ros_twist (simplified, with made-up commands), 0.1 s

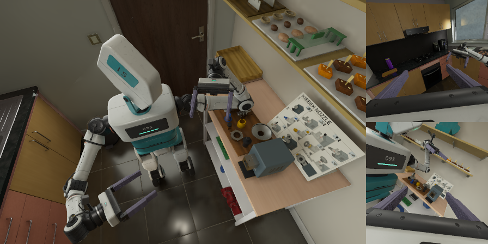R 414 -47 383, -39 90 -20, 83 43 34, 128. L 279 268 522, 87 -47 -17, -48 -87 -6, 128. Base. Camera 659 113 1075, -57 7 -82, 27 96 -10

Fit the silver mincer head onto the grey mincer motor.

right_twist: {linear: {x: 0.000, y: 0.000, z: 0.000}, angular: {x: 0.00, y: 0.00, z: 0.00}}
right_gripper: {position: 0.128}
left_twist: {linear: {x: 0.000, y: 0.000, z: 0.000}, angular: {x: 0.00, y: 0.00, z: 0.00}}
left_gripper: {position: 0.128}
cmd_vel: {linear: {x: -0.314, y: 0.000}, angular: {z: 0.00}}
